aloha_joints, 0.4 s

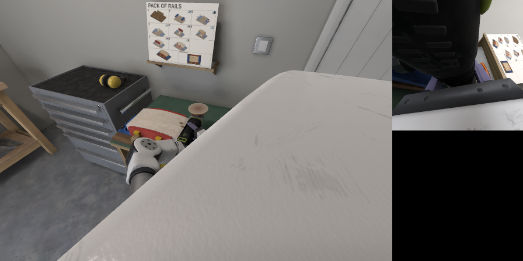R joints 30 84 122 83 -3 -98 147, 647 -555 95, 96 -28 -1, 1 1 100, 61. Torso joints 667. Base. Head -52 42. Camera 223 -67 665, 46 -58 -67, -79 -62 0
[0.524, 1.465, 2.125, 1.455, -0.045, -1.714, 2.562, 0.55, 0.667, 0.000, 0.000, 0.000, -0.907, 0.733]

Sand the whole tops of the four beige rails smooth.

[0.537, 1.453, 2.132, 1.433, -0.036, -1.726, 2.562, 0.46, 0.668, 0.000, 0.000, 0.000, -0.906, 0.733]
